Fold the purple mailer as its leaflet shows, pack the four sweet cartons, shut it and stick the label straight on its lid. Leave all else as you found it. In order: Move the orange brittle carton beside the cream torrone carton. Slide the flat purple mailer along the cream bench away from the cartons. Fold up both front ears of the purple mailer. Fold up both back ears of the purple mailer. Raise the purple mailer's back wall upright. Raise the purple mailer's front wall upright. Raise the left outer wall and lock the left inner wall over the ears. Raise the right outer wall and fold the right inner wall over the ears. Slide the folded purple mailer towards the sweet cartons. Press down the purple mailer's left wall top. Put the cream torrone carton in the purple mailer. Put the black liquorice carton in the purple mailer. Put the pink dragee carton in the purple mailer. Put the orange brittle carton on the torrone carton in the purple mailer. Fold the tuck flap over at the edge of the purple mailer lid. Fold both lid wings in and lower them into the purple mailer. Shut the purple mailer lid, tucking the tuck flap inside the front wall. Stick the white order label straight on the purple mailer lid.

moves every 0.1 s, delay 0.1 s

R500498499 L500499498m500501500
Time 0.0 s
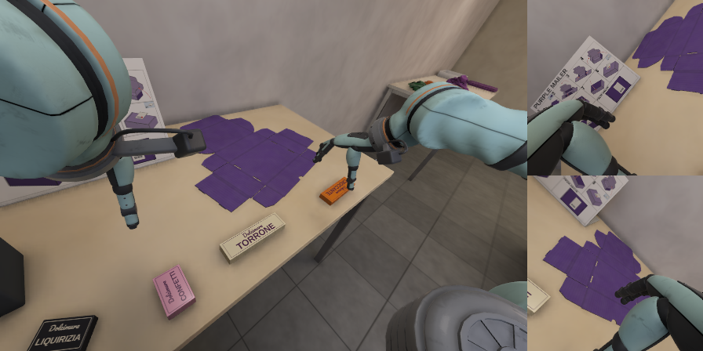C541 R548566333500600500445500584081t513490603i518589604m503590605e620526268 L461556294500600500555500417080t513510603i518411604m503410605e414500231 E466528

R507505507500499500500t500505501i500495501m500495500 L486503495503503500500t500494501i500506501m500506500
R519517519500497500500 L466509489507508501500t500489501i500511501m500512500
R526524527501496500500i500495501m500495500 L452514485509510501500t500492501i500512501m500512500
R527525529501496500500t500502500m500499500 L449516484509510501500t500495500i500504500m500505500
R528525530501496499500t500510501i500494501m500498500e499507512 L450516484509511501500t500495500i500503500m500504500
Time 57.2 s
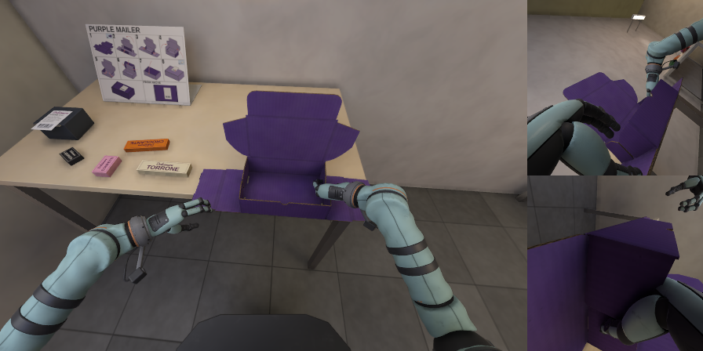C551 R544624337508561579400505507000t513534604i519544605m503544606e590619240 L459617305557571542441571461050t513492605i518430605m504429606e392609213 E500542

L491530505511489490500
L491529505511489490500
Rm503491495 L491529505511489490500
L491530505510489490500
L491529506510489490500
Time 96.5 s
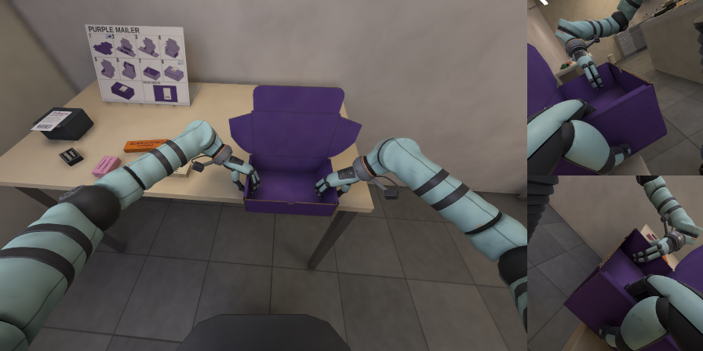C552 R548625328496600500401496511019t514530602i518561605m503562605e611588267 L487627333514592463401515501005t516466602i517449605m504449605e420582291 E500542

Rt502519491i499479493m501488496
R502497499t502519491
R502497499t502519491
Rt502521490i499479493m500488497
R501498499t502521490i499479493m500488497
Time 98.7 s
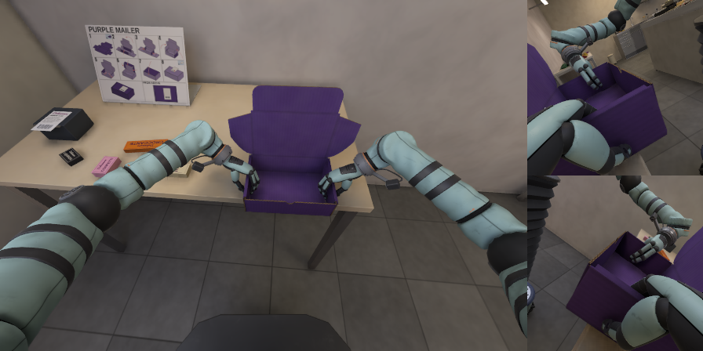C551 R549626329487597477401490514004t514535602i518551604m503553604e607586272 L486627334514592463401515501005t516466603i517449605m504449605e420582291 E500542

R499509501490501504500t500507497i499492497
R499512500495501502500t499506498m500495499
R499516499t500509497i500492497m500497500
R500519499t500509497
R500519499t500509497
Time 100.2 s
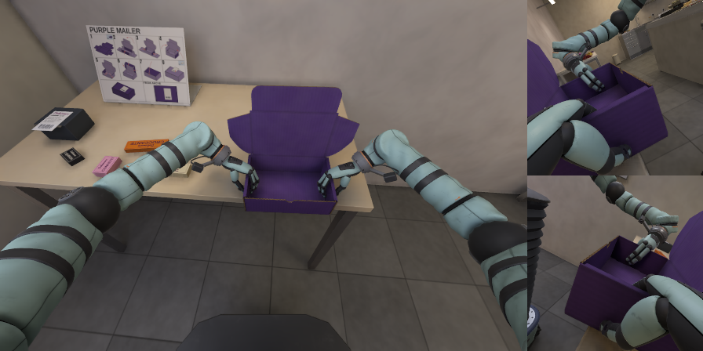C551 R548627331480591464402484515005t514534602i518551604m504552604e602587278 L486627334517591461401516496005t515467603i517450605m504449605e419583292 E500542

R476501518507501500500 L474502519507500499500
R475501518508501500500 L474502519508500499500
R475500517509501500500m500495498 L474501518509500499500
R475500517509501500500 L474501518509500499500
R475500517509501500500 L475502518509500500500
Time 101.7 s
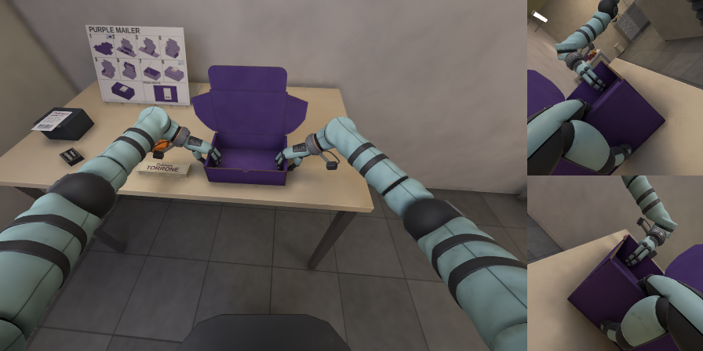C551 R517627356481598502402481511005t514534602i518551604m504552605e579588289 L455627361520598498402520504004t516466602i517450605m504449605e419576294 E500542

Rt500502499i500498499m500499499 Lt500498499i500503499m500502499
Rt500499500i500501500m500501500 Lt500501500i500499500m500499500
Rt500499500i500501500m500501500 Li500499500m500499500
R499500499t500498500i500502500m500502500 Lt500502500i500499500m500498500
Rt500498500i500502500m500503500 Lt500503500i500498500m500498500
Rt500492501i500506500m500506500 Lt499508501i500494500m500494500
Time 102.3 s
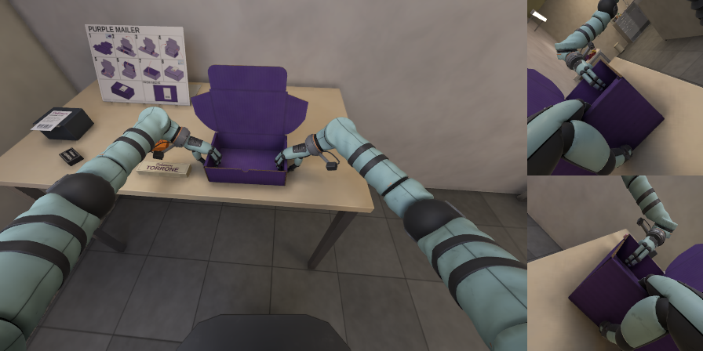C552 R517628355481598502402481511009t514532602i518554604m504555605e579588289 L455628360520598498402520504009t516468602i518447605m504447605e419576294 E500542

Rt499483502i500514501m500511500 Lt498515502i500487500m500489500
Rt499480502i500517501m500513500 Lt498519502i500480500m500486500
Rt499484501i500511500 Lt498516501i500481499m499489500
Ri500504500 Li500488499
Lt499505500i500501500
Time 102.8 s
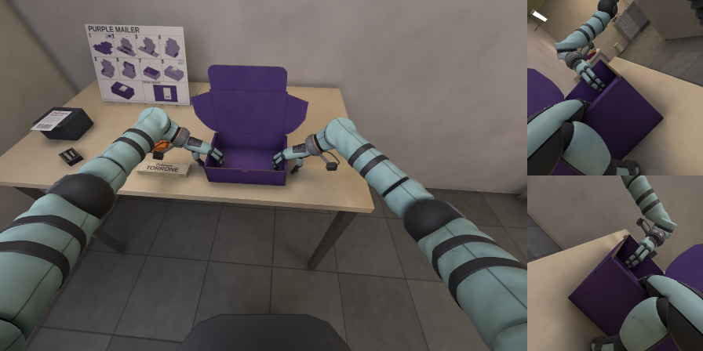C552 R517628355481598502403480511044t513512604i518570605m504569605e579588288 L455628360520598498402520504045t514487604i518426605m504432605e419576293 E500542

Rt500498500 Lt499504500i500505501
Li500506501
R500495498500500499500 L500495497t499503500
R498477495500501497500t500499500 L501477495501499503500
R498458492500502496500 L501457491501498505500t500501500e471487494
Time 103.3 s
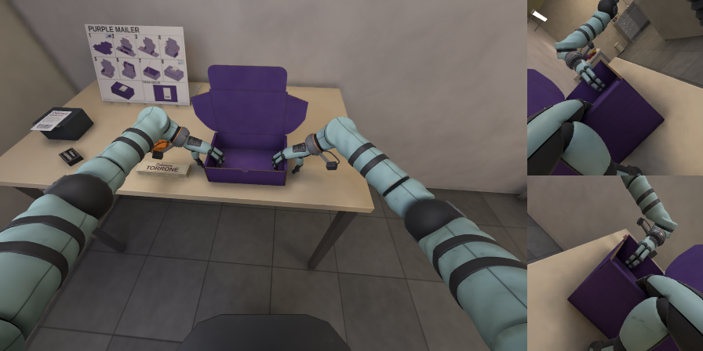C552 R517626355482598502402482511048t513510604i518570605m504570605e580588288 L455626360519598498402519503049t513492604i518430605m503431605e418576293 E500542

R499449488500504498500 L499449486500496502500t500499500e468483492
R501453485500506502500 L498452485500495498500
R501472490 L498470490500496497500
R501490497499501501500
hold
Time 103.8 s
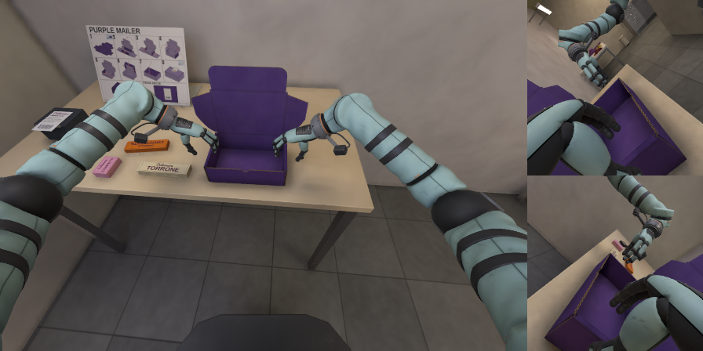C551 R517606351483598504403483518048t513509604i518570605m504570605e589581289 L454606356517599501402517497048t513491604i518430605m503431605e402570288 E500542

hold
hold
hold
hold
R501498498
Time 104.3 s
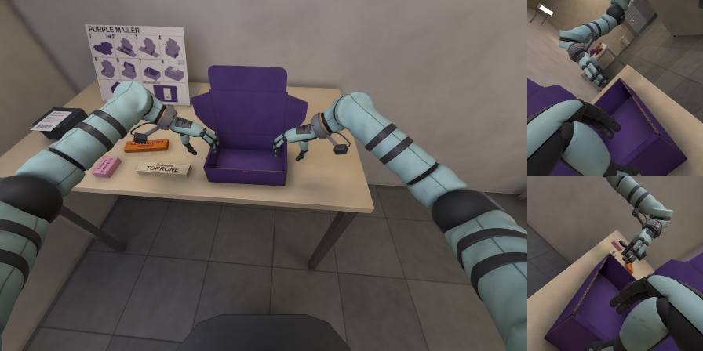C552 R517606350483598503403483518048t513509604i518570605m504570605e589581289 L454606355518598500402518497048t513491604i518430605m503431605e402570288 E500542

hold
hold
hold
L496499509500503503500
L492501519500506505500
L493502522501506505500
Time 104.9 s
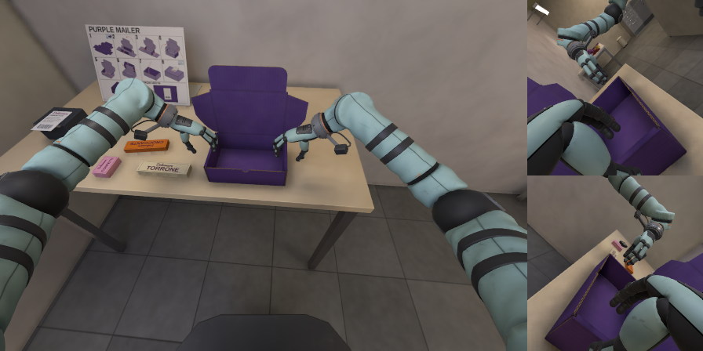C551 R517606350483599503403483518048t513509604i518570605m504570605e589581289 L453607359515599499401515500048t513491604i518430605m503431605e405569290 E500542

L494504519501505504500
L496506509501503503500
L499508500
L499508498
L499507498
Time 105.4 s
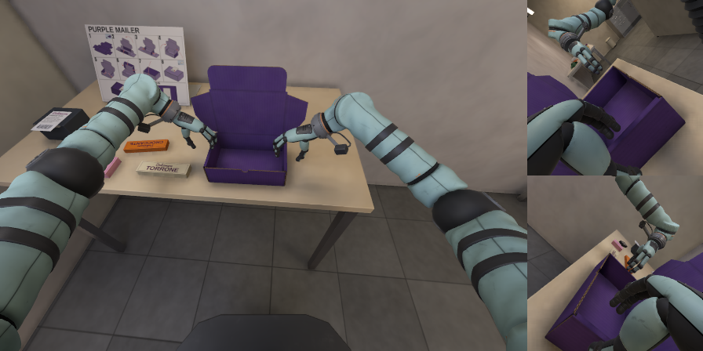C552 R517606350483598503403483518048t513509604i518570605m504570605e589581289 L450611365511599499401511506048t513491604i518430605m503431605e419564297 E500542

L500506497
L500507497
L500509497
L500507498
hold
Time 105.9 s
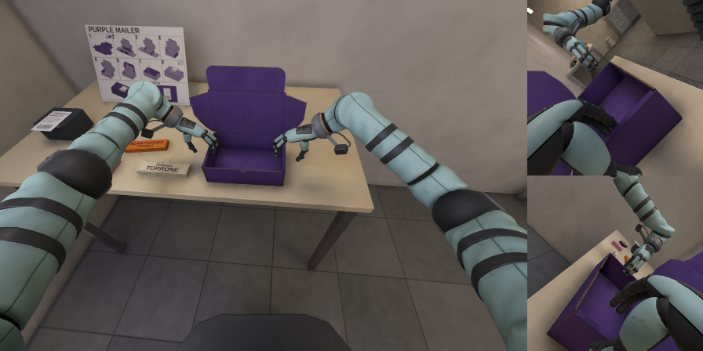C552 R517606350483598503403483518048t513509604i518570605m504570605e589581289 L450616365510599499401511506048t513491604i518430605m503430605e422565298 E500542

hold
L501490495
L500482495
L500479496
L501480496
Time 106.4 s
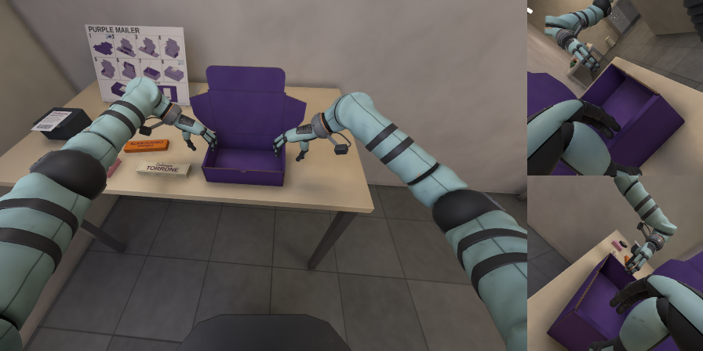C552 R517606350483598503403483518048t513509604i518570605m504570605e589581289 L450612365510599500401510506048t513491604i518430605m503430605e420565297 E500542

L500487497
hold
L501498497
hold
hold
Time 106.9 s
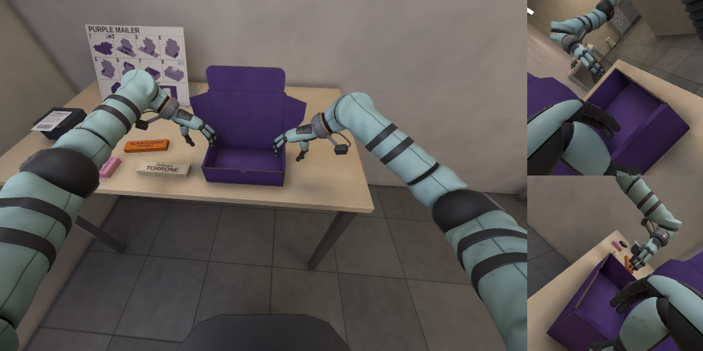C552 R517606350483598503403483518048t513509604i518570605m504570605e589581289 L450608365510599500401510506048t513491604i518430605m503430605e418564297 E500542

L503506500507500500500t500497500i500503500m500503500
L506513503514500499500t500495500i500505500m500505500
L506516504517499498500t500495500i500505500
L506517503516499498500t500495500i500505500m500505500e486518488
L504519502512500499500t500496500i500505500m500505500
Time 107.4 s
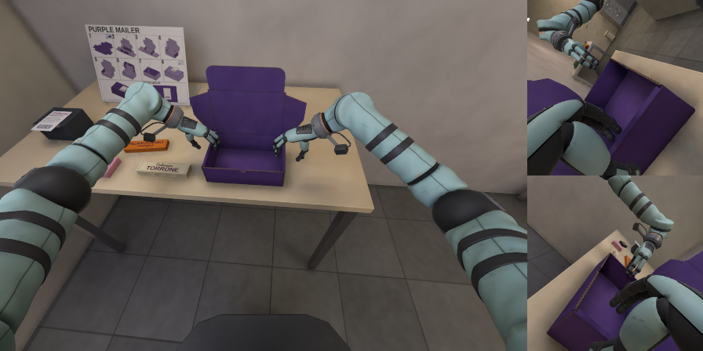C552 R517606350483598503403483518048t513509604i518570605m504570605e589581289 L452614367512597519401510507039t513487604i518435605m503435605e412570293 E500542

L502523501507500499500t500496500
L501524499t500498500m500501500
L501522498501500500500t500493499i500505499m500502499
L499516499t500499500i500501500m500501500
L499511498t500495499i500504499m500503499
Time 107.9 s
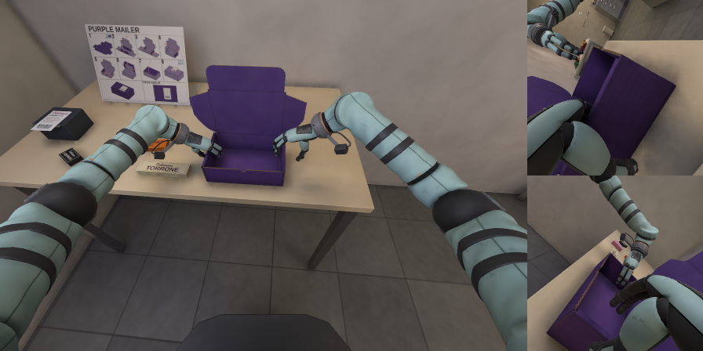C552 R517606350483598503403483518048t513509604i518570605m504570605e589580289 L453627368513595528401510509028t513481604i518441605m503439605e412578290 E500542

L499509498t500502500i500498500m500500501
L498511498
L497512499
L497511499501500501500
hold
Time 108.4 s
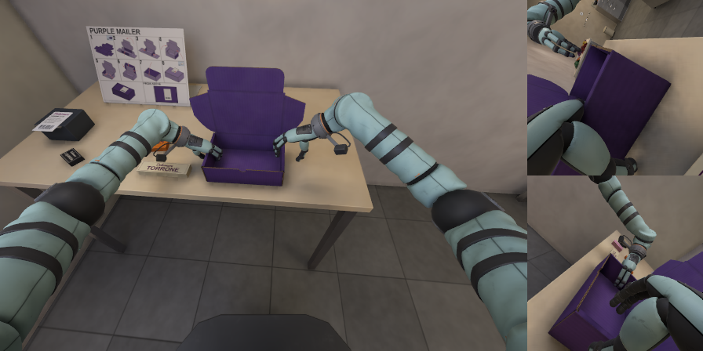C551 R517606351483598503403482518048t513509604i518570605m504570605e588581290 L453628370513595527401511508029t513482604i518440605m503440606e414579292 E500542

hold
hold
L496515499
L496519500
L495522499
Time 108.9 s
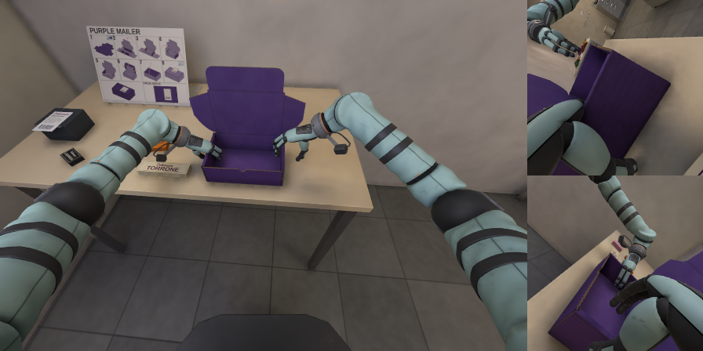C551 R517606351483598503403482518048t513509604i518570605m504570605e588581291 L453629370513595527401511508030t513482604i518440605m503440606e414579292 E500542

L494525500
L494525500
R498501503 L498502502500500500500m500499500
hold
hold
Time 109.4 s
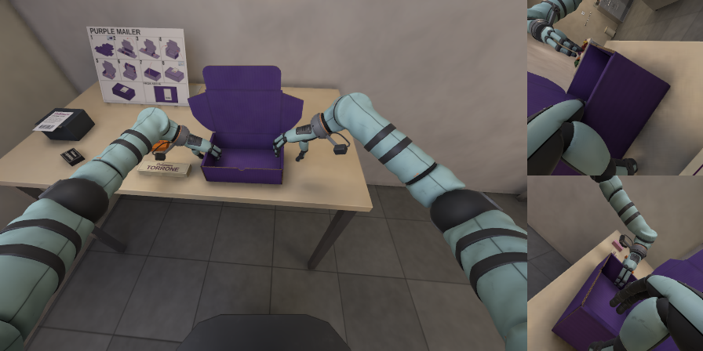C551 R517606351483598503403483518048t513509604i518570605m504570605e588581290 L452628370513596524401512507030t513482604i518440605m503439606e416578293 E500542

hold
hold
L499481498t500506500i500494500m500495499
L499460498t500511500i500488500m500489499
R499498499 L499451498501499499500t500516501i500484501m500485500
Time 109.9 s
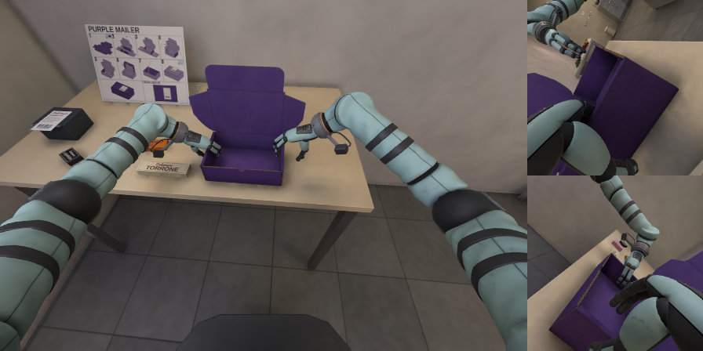C552 R517606350483598503403483518048t513509604i518570605m504570605e589581289 L452623369513596526401511507035t513485604i518437605m503436605e413577291 E500542

L499454496501497499500t500516500i500484500m500484500
L498469494502492500500
L496485492503486499500e476498486
L493497491504483498500t500503500
L491503490505483498500
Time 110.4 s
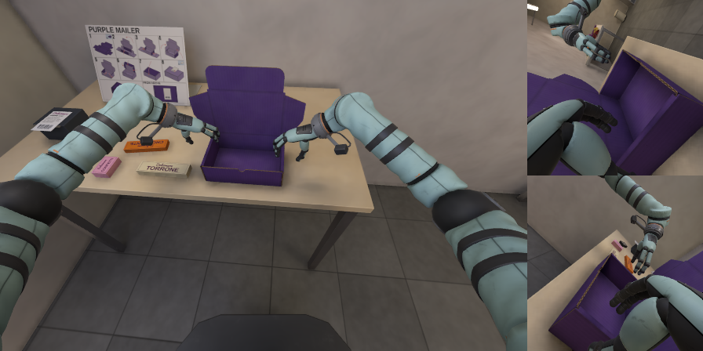C551 R517606350483598503403483518048t513509604i518570605m504570605e589581289 L451607367509594532401512492070t513502604i518419605m503419605e401572287 E500542

L490506490505484497500
L489506490505484497500
L488507490504483497500
L488508490503483496500
L487507491502484496500
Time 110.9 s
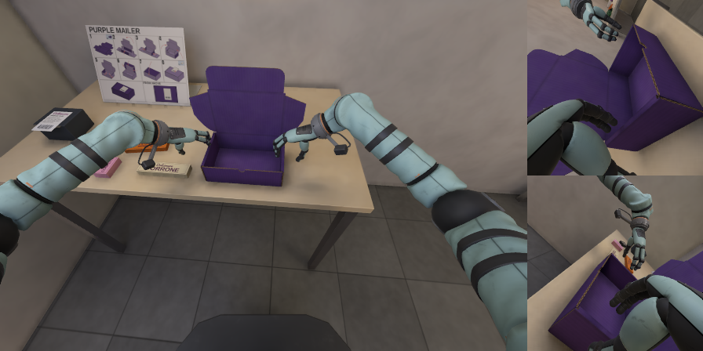C551 R517606350483598503403483518048t513509604i518570605m504570605e589581289 L444611363502591541410519462072t512503604i518419605m503419605e388575274 E500542

L487506491502484496500
L486506492501483495500
L485505493499483495500
L484503494498483495500
L484502494497483495500
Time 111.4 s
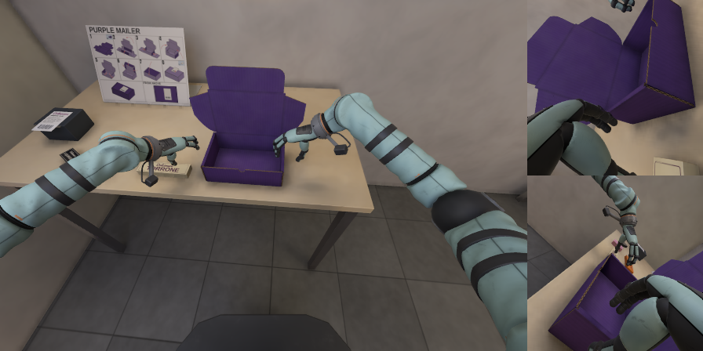C551 R517606350483598503403483518048t513509604i518570605m504570605e589581289 L436615359496591542428527436072t512503604i518419605m503419605e382578265 E500542

L483501495495484495500
L483500496494484495500
L483499497493484496500
L484498498492485496500
L485497498491486497500
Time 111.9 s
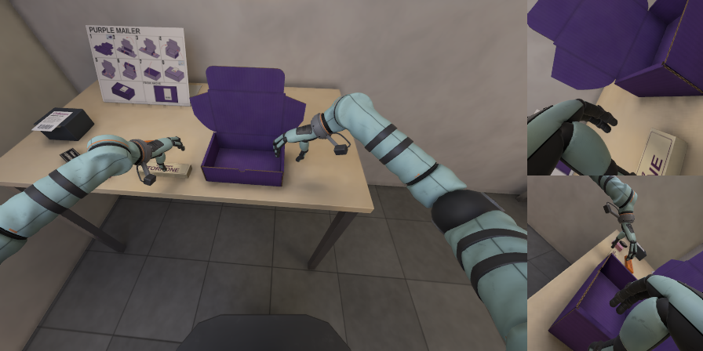C551 R517606350483598503403483518048t513509604i518570605m504570605e589581289 L426616357494595530454524414072t512503604i518419605m503419605e381581260 E500542

L485497499490486497500
L486497500489486497500
L487498500489486498500
L488502501490486499500
L491505501491487499500
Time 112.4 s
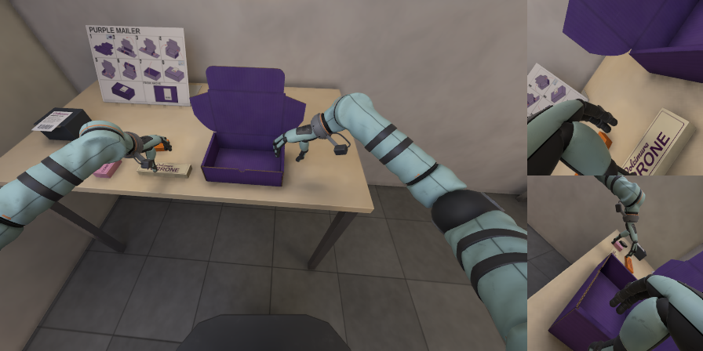C551 R517606350483599503403483518048t513509604i518570605m504570605e589581289 L418616356494599509481508402072t512503604i518419605m503419605e381578263 E500542

L495503500494492499500
hold
hold
hold
L501499499
R503498498500501500500 L501501499t500497500i500504500m500503500
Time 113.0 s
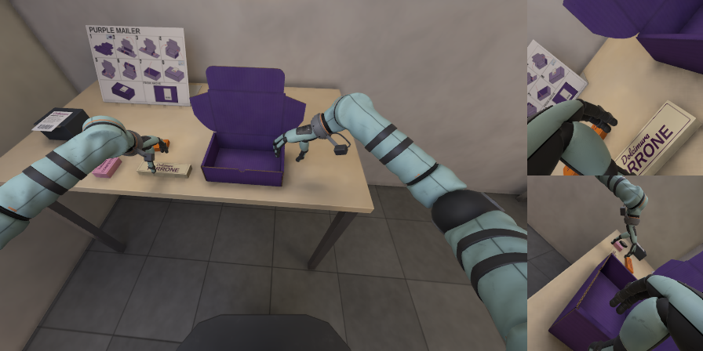C551 R517606350483599503403483518048t513509604i518570605m504570605e589581289 L416617356495600502490501400072t512503604i518419605m503419605e383577266 E500542

R514494493501505503500 L500508501500499500500t500495500i500506500m500505500
R525489488502510505500 L499515502t500495500i500506500m500505500
R531487485502512506500 L500516501499499501500t500495500i500506500m500505500
R532488485502512506500 L501516500t500495500i500506500m500505500
R531488486502512506500 L501515499t500495500i500506500m500505500
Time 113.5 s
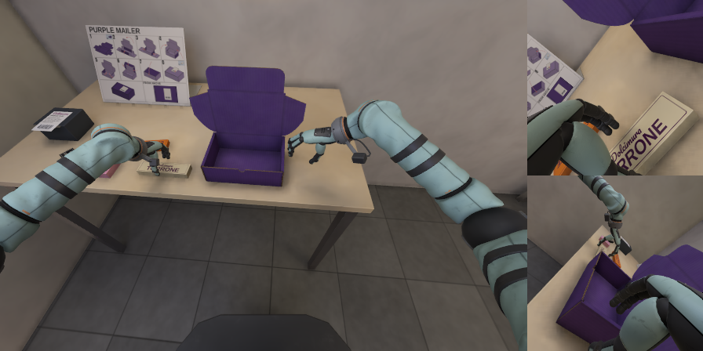C551 R528602346477597509409475532048t513509604i518570605m504570605e600582281 L416624357494600500492500400059t513497605i518426605m503424605e384580266 E500542

R528489487501511506500 L500514499t500495500i500506500m500505500
R517493491501506503500 L500508499t500496500i500505500m500505500
R505497496500502501500 Lt500496500i500505500m500505500
Lt500496500i500505500m500505500
R499499500 Lt500496500i500500501m500505500
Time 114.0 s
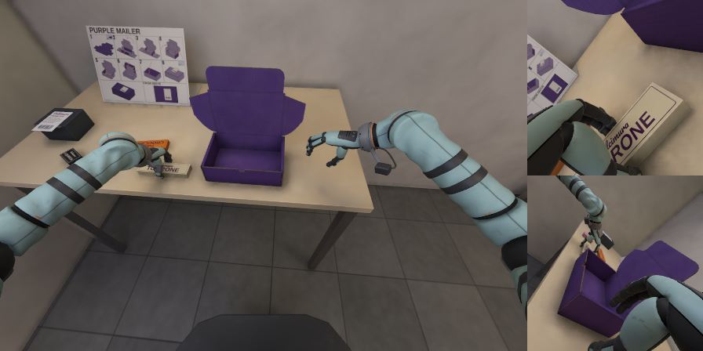C551 R537599342472595514415469543048t513509604i518570605m504570605e611583271 L416630357494600500492500400045t513491605i518434605m503432605e385583266 E500542

Lt500501500i500499500m500505500
Lm500505500
R500499499 Lt500497500i500503500m500501500
R500499500 L500499500t500491499i500506499
Lt501486499i500508499m500501499
